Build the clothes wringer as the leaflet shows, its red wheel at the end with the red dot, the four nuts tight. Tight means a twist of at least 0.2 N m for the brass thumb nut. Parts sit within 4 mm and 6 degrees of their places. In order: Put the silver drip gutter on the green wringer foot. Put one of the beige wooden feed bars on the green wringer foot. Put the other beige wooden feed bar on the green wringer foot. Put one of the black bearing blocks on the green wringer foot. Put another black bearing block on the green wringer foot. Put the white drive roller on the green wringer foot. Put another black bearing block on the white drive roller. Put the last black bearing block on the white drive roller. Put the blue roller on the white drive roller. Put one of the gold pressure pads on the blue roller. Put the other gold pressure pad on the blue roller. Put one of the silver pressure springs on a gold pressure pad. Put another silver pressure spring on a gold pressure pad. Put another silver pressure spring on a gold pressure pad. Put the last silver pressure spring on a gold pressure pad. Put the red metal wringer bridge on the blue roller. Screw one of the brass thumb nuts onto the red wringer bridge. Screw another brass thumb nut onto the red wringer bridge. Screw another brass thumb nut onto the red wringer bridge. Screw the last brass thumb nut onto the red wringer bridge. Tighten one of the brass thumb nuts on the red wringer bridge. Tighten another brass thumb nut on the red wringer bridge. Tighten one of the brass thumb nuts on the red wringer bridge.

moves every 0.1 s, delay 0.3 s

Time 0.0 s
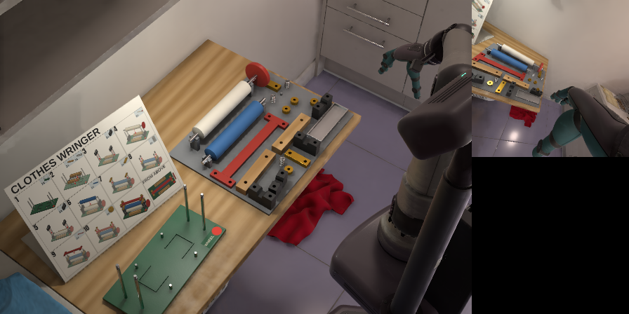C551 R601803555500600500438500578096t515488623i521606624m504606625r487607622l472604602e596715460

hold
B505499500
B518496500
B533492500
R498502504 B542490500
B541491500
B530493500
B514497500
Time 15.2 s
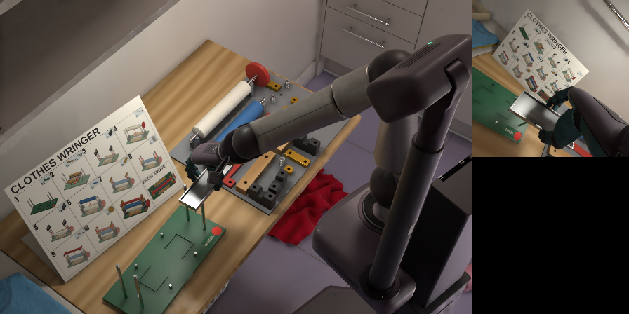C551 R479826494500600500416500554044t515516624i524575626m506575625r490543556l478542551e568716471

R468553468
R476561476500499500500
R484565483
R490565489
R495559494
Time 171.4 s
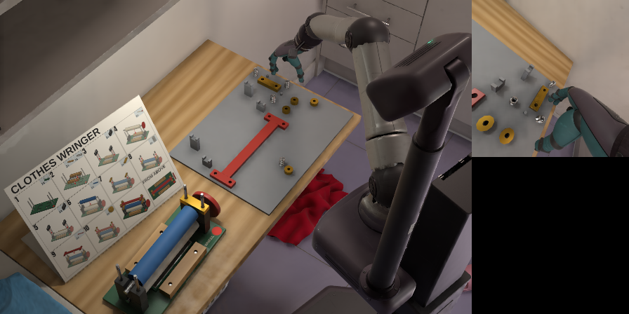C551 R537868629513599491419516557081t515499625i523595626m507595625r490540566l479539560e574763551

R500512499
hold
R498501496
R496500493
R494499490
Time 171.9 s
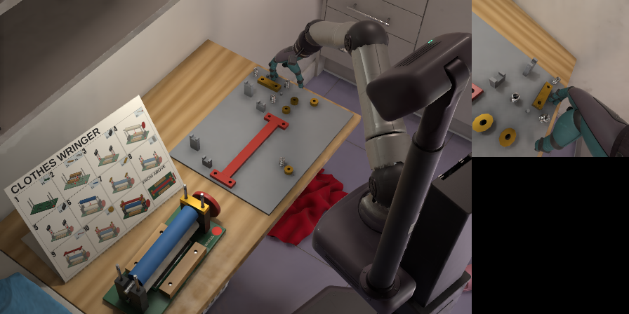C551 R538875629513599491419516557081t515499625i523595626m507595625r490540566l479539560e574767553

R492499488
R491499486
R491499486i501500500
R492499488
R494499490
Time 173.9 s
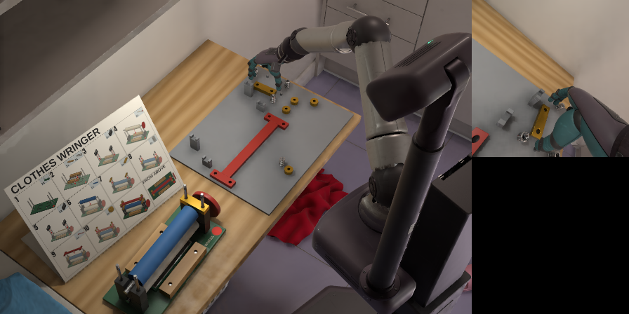C551 R520870624501600500418501558081t515499625i524595626m507595625r490540566l479539560e575762550

hold
hold
hold
R501507499500497500500
R501515499501495500500
R501520499500495500500e502518509
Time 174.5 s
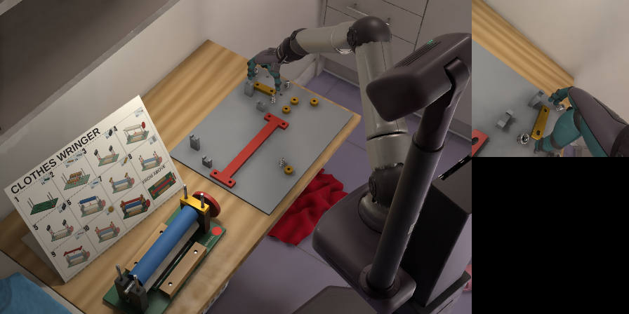C551 R519871624500600500418500558081t515499625i524595626m507595625r490540566l479539560e575762550

R501520499e500516507
R500513499e498511505
R500507499e499506502
Re499503501
hold
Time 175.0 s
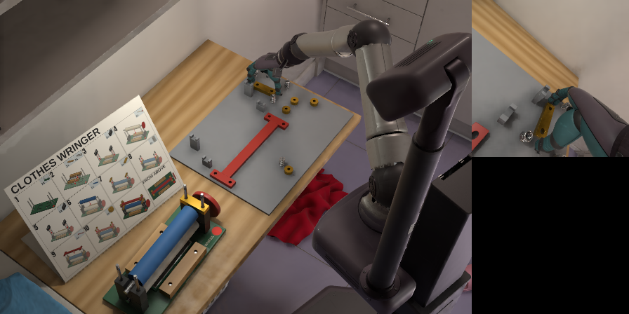C551 R519877624500600500416500554081t515499625i524595626m507595625r490540566l479539560e576767553

hold
Rt500503499i500496499m500495500
Rt500508499
Rt500503500i500496500m500495500
Rt500499500i500495500m500495500
Rt501509501i500493501
Rt502529498i499486500m500488499r500500498l501501498
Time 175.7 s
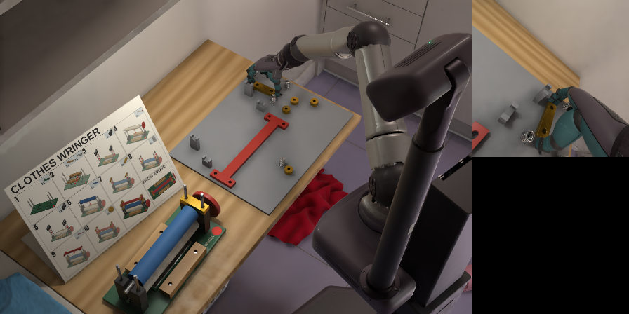C551 R519878624500600500415500553075t515502624i524591625m507592625r490540566l479539560e576768553

Rt503546492i499480499m499482497r500500497
Rt503548490i498477498m499479496l501500497
Ri498475498m499478496r500500497l500500497
R500499499t503543491i498477498m500479496r500500497
R500496499t503539493i499479498m500481497r500500497l500500498
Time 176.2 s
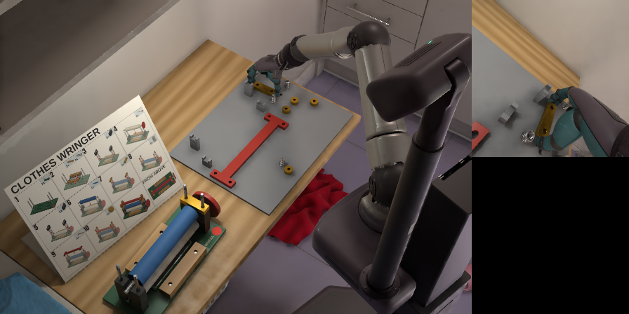C551 R519878624500600500415500553070t515504625i524589625m507590625r490540564l479540558e576768553

R500486499t503535495i499481499m500484498r500500497l500501498
R500472498t503530496i499484499m499486498l500501498
R498454495t502526498i499486500m499488499r500501497l500501498
R496441489t502523498i499488500m499490499l500501498
R491435480t501521499i499489500m500491499l500501498
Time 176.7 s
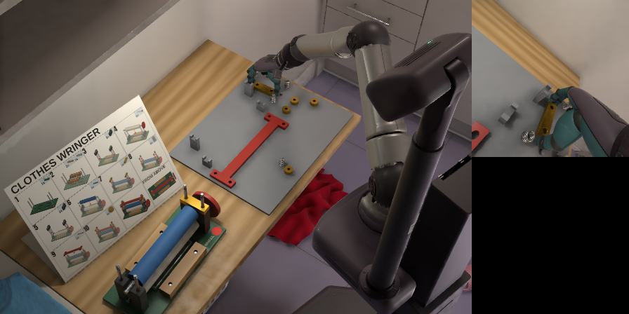C551 R519877624500600499415500553070t514505625i524589625m507590625r490540560l479540554e576767553

R487436471t501520499r499501499
R482443460t501522499i499488500
R478451451t501526498i499486500m500489499r499502499
R475462443t502531497i499484500m500487499
R473471438t502532496i499483499m500486498
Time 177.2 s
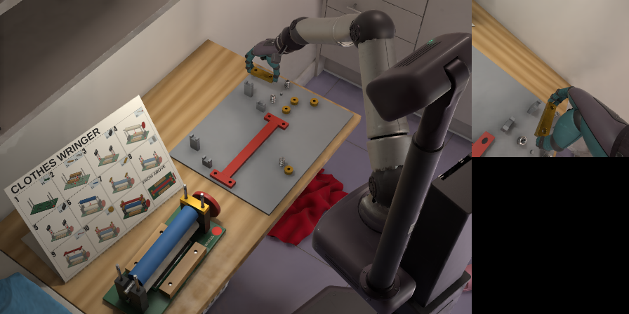C551 R517856619500600500416500553071t515504624i524590625m506590625r490541557l478542551e575752544

R472479435
R471485434
R470489433t501530497
R470491433t501528498i499485500m499487499
R470491432t501526498i499486500m499488499
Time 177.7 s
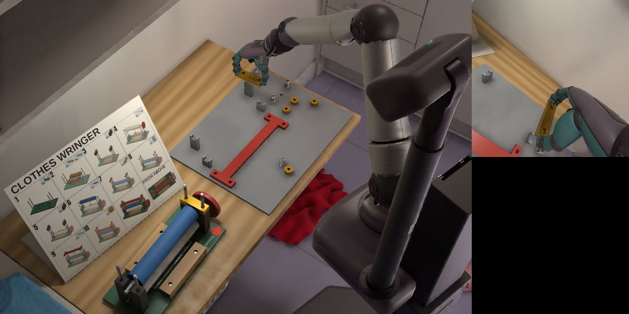C551 R508841600500600500416500554070t515504624i524589625m507590625r490543556l478542551e571735527

R471491432t501525498i499487500m500489499
R471491432m500489499
R471491433t502526498i499486500
R470491433
R470490433
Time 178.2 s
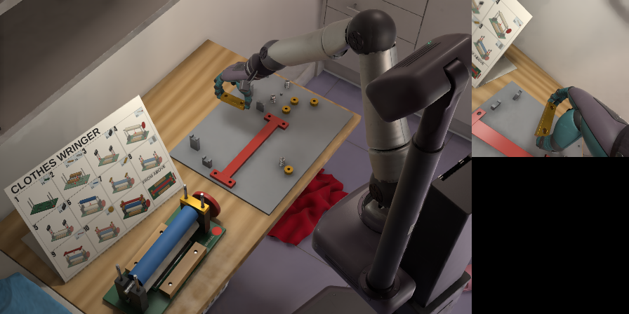C551 R494837570500600500416500554070t515504624i524589625m506590625r490543556l478542551e565726511

R470490433
R471490433t501527498i499485500m500488499
R470491433e482499440
R470491432e483502439
R470491432t502529497m499487498e486504439
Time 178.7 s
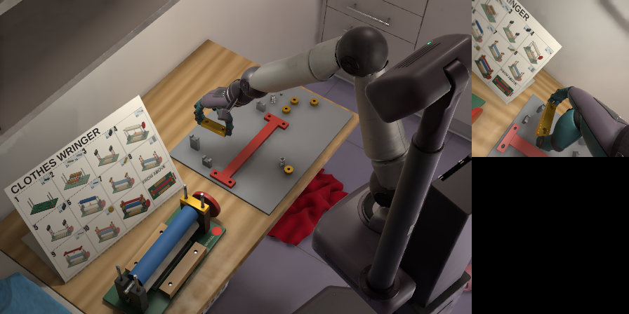C551 R483834546500600500416500554070t515504624i524590625m507590625r490543556l478542551e558722492

R470490432t502532496i499483499m499485498e490506441
R470490432t502534496i499482499e492509442
R470490432t502533496e494512444
R470490432t502532496i499483499m500486498e495514445
R470490432e496516448
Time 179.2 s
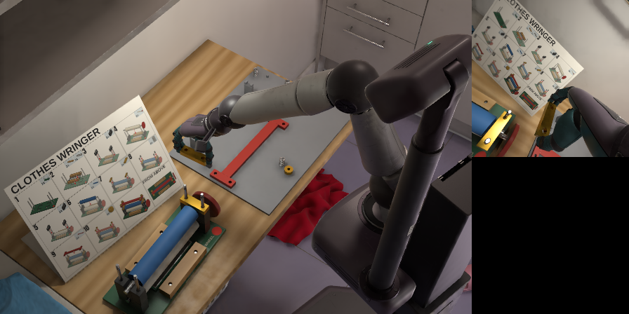C551 R469831517500600500416500554070t514504624i524589625m506590625r490543556l478542551e551722468

R470490432t502530497i498484500e497517451
R470491432e497519454
R471491433t502528498i499485500m499488499e497521457
R471491433e496522460
R471492433t503530497i499484499m500487498e495524463
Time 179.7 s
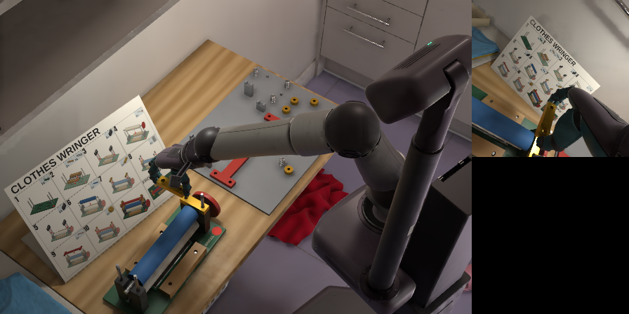C551 R457827490500600500416500554070t514504624i524589625m507590625r490543556l478542551e549728447

R471493433t503533496i499482499m500485498e493526465
R472497435t503537495i499481499m500483498e491527468
R473500439e489528472
R477507448t502536495m499484498e487527476
R482513458t502535495i498482499e487526481
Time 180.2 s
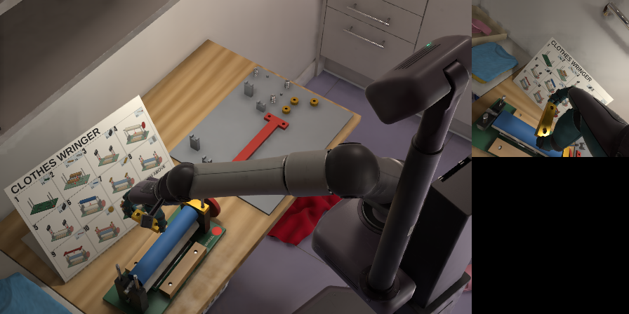C551 R444825463500600500416500554070t515504625i524589625m507590625r490543556l478542551e548736431

R488517471e489521486
R493518483e491517490
R497514492t502533496i499483499m500485498e493511494
R500510497t502531496m500486498e495507496
R501506499t502530496i499484499m500487498e497504498
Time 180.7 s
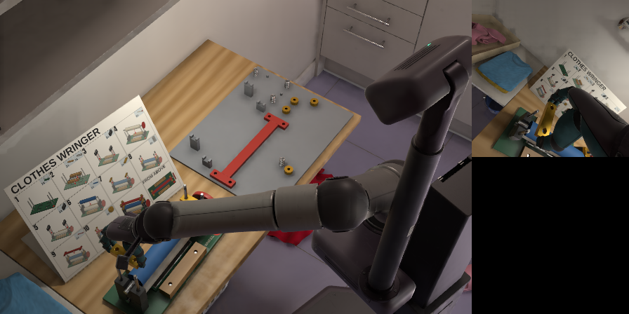C551 R435828442500600500415500553070t515504625i523589625m506589625r490543556l478542551e543747421

Rt502529497e498503499
R501502501t501528498i499485500m500488499
Rt501526498i499487500m500489499
R501500501t501524498m500490499
hold
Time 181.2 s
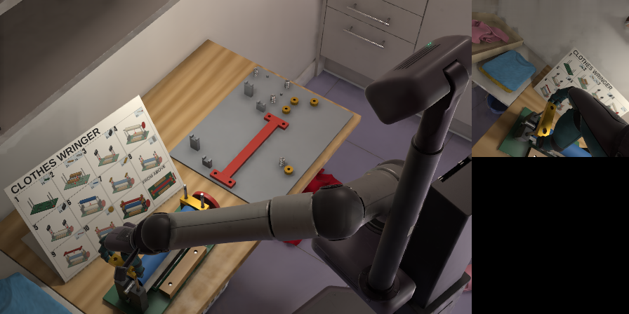C551 R434833440500600500415500553070t515504624i523589625m506589625r490543556l478542551e542749420

Rt501525498m500489499
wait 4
R502499502
hold
hold
hold
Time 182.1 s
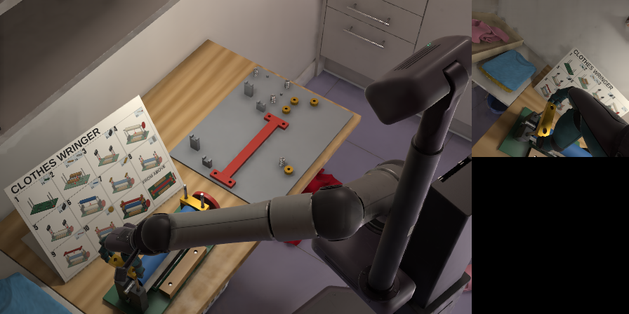C551 R434833440500600500415500553070t515504624i523589625m506590625r490543556l478542551e542750420

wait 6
R501499501501501500500
R501501501
R500504500502501500500
R500506500
R500506500502500499500
R501506500
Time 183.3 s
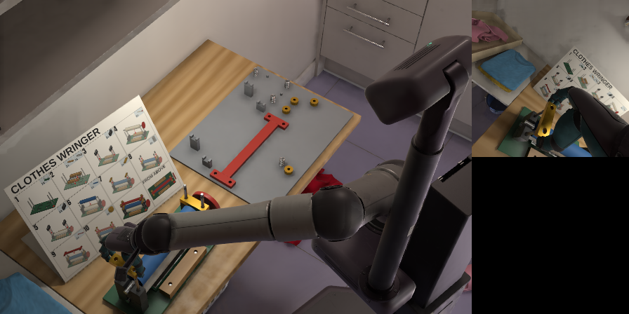C551 R434833441500600500416500554070t515504624i523589625m506590625r490543556l478542551e542750419

R501506500
R501507501
R501506501
R501506501
R501506501
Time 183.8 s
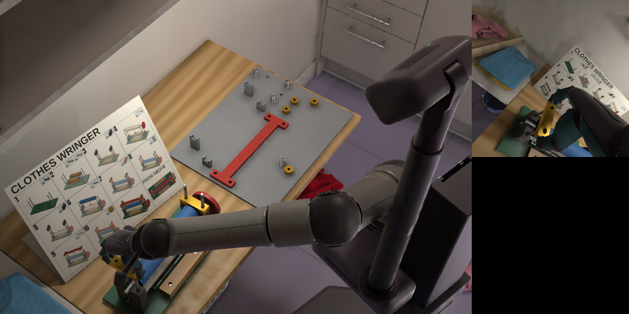C551 R434836440501600502416500554070t515504624i523589625m506590625r490543556l478542551e541752418

R501506500
R501506500
R501506500
R501505501
R501503501
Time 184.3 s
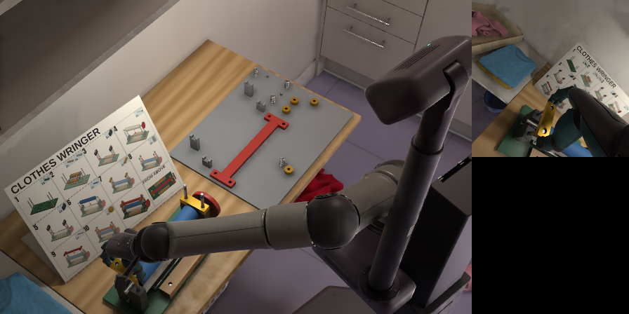C551 R434839441501600503416500554070t515504624i523589625m506590625r490543556l478542551e540754418

hold
hold
hold
R501508500
R501518500
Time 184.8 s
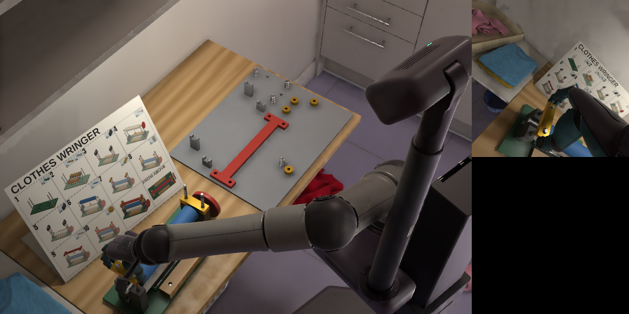C551 R434842441501600502416500554070t515504624i523589625m506590625r490543556l478542551e539755417

R501526500
R501528500499501501500
R501525500
R501520501
R502512501500500500500
Rt500525499i500487500
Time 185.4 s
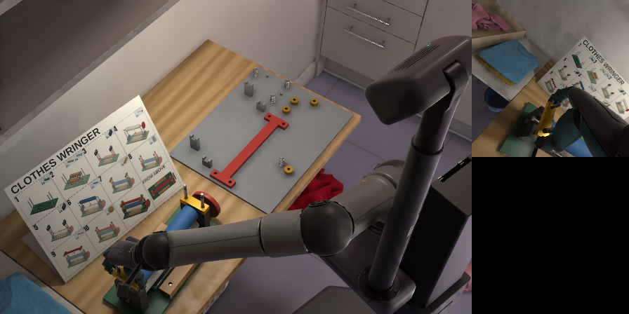C551 R434849440501600502416500554070t515504624i523589625m506590625r490543556l478542551e537758416

hold
hold
Rt501532496i499484499m499486498
Rt502539494i499480499m499482497
R501501500t501520499i499490500m500491499
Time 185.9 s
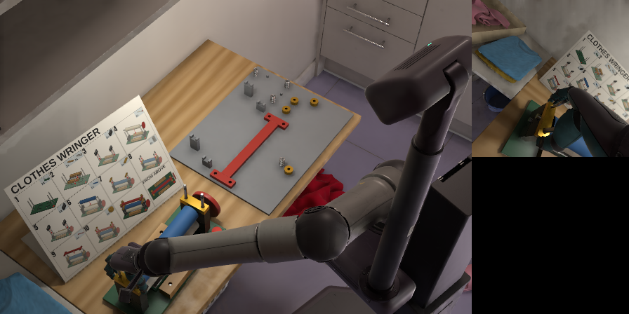C551 R434854441501600502416500555070t514504625i524589625m507590625r490543556l478542551e536761415

Rt500499500i500500501m501500500
Rt500497500i500502500m500502500
Rt500496500i500504500m500504500
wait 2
R501492501
R501479501
R501463502i500501500r500499502l500499501
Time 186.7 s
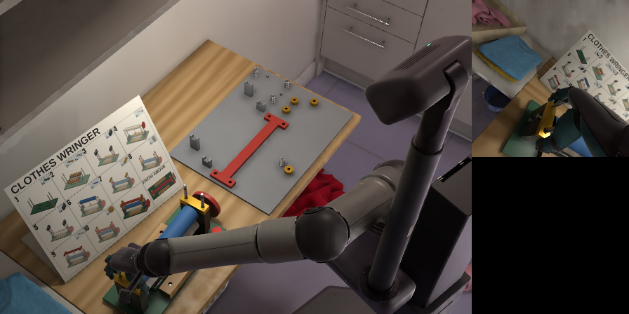C551 R434854440501600502416500555079t514500624i524594625m507594625r490543556l478542551e536761415

R503448503r500498504l501498503
R507442511t501500500r500499503l501498506
R514442524500501500500r500499506l500500504
R516454528l500500502
R512471522r500499505l500500502
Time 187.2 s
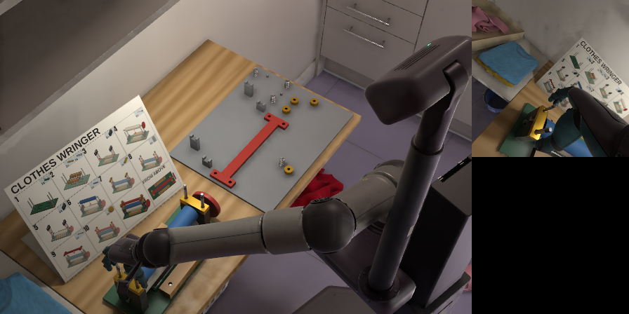C551 R434843441501600502416500555080t514499624i524595625m507594625r490541559l478540553e538756417

Rr500500502
Rr500500502
Rl501500501
Rl501500501
R503498504t500505500i500494500m499494500l501499501
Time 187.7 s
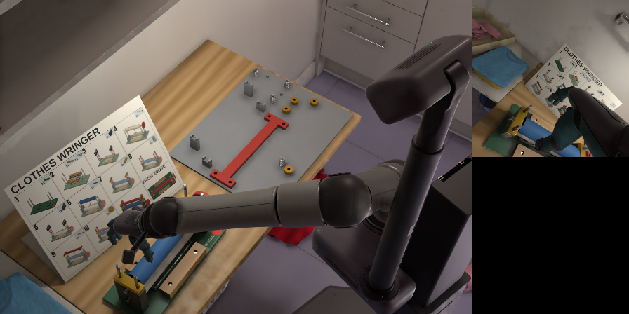C551 R438829449501600502417500555080t515500624i524595625m507594625r490540565l478540558e544745423

R512494520500501500500t500512500i500488500m499488500
R522489539500502500500i500488500m500488500l500500501
R531490555t500511500i500488500m500488500
R535495562499502500500t500510500i500488500m500488500
R536502564499502500500t500510500i500488500m500488500
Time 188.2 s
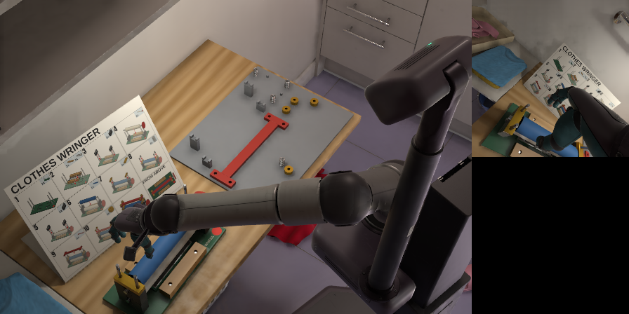C551 R440828452501600502417500556063t515507625i524586625m506586625r490540566l479539559e545744423

R536506564500503500500t500509500m500493500
R536508564500503500500t500509500i499494500m500495500
R536508564t500503499i499497499m500497499
R536509564500502500500t501516496i499489498m500489497r500500498l500500498
R536509564500502500500t500505499i500497499m500497499r501500500l501500500
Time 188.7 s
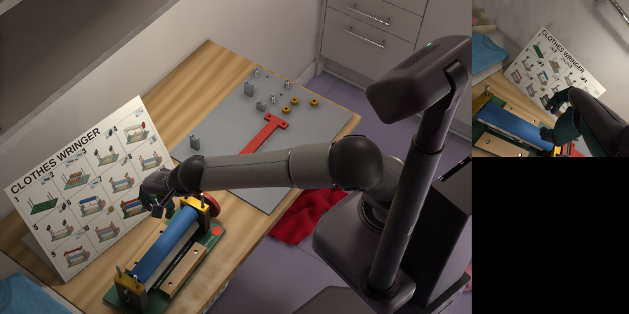C551 R453827476501600501419500558032t515522625i524569626m506570625r490540566l479539560e550733434

R536509563500503500500t501516496i499493498m500494498r500500498l501500498
R536508563500503500500t499494502i500505501m500504502r500500501l500500501
R536508563500503500500m500504502l500500501
R536508564500503501500i501505502
R535509564t500496501
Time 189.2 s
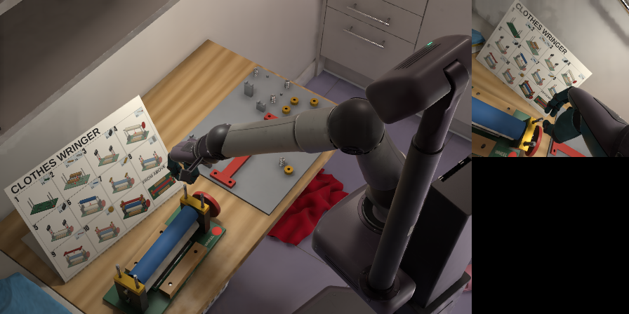C551 R467831502501600501421500561009t516537622i523561623m506562623r490540565l479539558e551726450

R535508564500503501500
R535508563
R535507562500503500500
R535508561500503500500
R535508561
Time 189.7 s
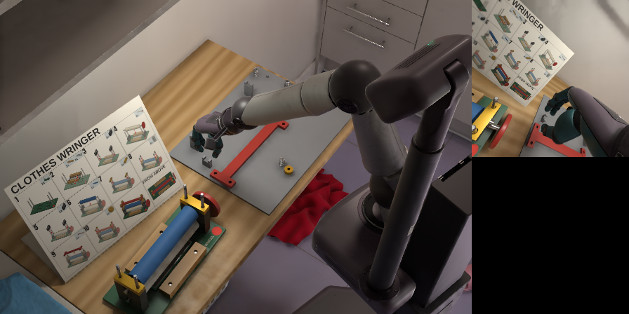C551 R479834525501600501423500563024t515527625i524566626m506566626r490540566l479539560e553722470

R536508562500503501500
R536507564
R537508564500503501500
R537508564500503500500e524511549
R537508564500503500500e523514546
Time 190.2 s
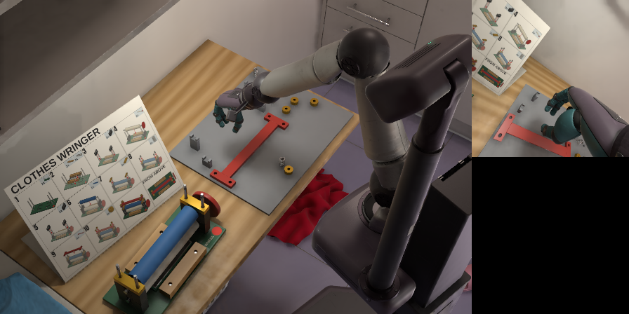C551 R494838552501600500425500566024t515527625i524566626m506566626r490540566l479539560e559722493

R536508564500503500500e524516544
R536509564e525519544
R536511563500503501500e525521543
R536515562e523524543
R535520561e522528543
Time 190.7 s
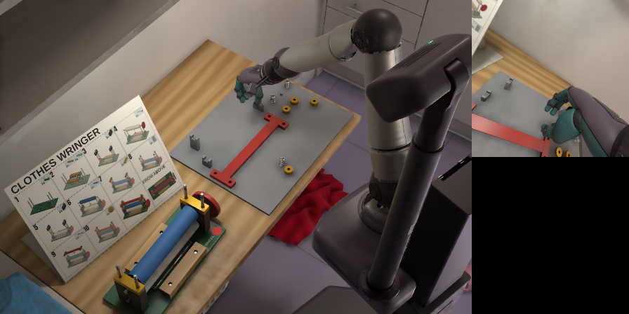C551 R508842578501600500428501569024t515527625i524566626m506566626r490540566l479539560e569726512

R532527556500502501500e520532543
R528533549e518535541
R522537537501502500500e514534536
R516538526501502500500
R509533515
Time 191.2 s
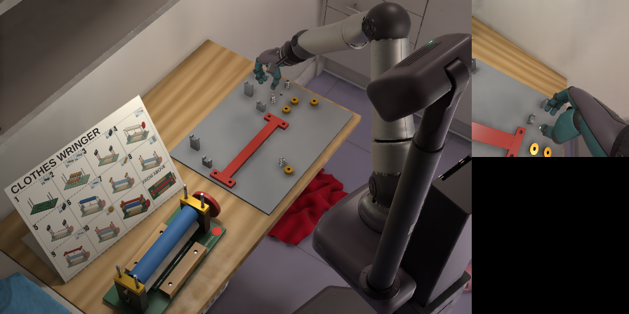C551 R521850602500600499429500571024t515527625i524566626m506566626r490540566l479539560e578736530

R505528507
R502520503
R501514500
R501507500
R501504499
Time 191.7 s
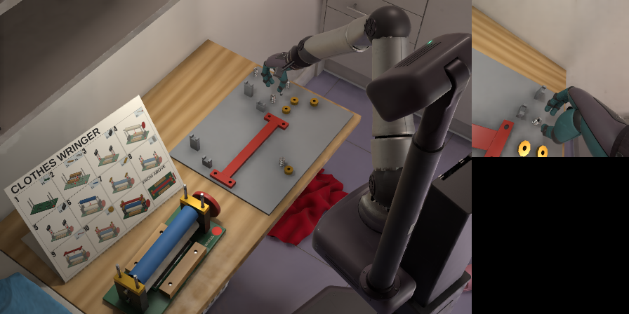C551 R526862612500600500431500572024t515527625i524566626m506566626r490540566l479539560e582748542

R500502499
R500501499
hold
hold
hold
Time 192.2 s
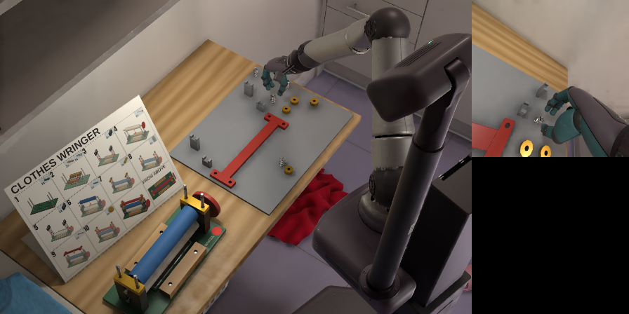C551 R527867612500600500431500572024t515527625i524566626m506566626r490540566l479539560e583751544

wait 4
R500500498
hold
hold
hold
R499509499
R499518499
R499524499
R500523499
